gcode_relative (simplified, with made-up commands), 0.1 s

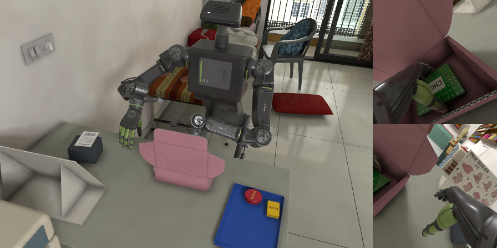R 505 -220 895, 7 2 -100, 99 11 7, 94, tips 15 -8 124, 21 101 126, 4 101 126, -13 102 122, -27 99 105. L 495 18 799, 5 1 -100, -99 -11 -6, 94, tips 15 9 124, 21 -100 125, 3 -99 125, -12 -100 122, -28 -94 107. Base. Camera 1437 395 1703, -78 -31 -55, -39 92 3

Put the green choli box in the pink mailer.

T1 G91 G1 X0.0 Y0.0 Z0.0 A0.0 B0.0 C0.0 S93.7
T2 G91 G1 X-0.1 Y0.1 Z-0.5 A0.0 B0.0 C0.0 S85.4
T2 M100 (thumb) 0.0 8.0 -1.5
T2 M100 (index) 0.0 -3.9 -0.5
T2 M100 (middle) 0.0 -3.9 -0.1
T2 M100 (ring) -0.9 -1.0 0.0
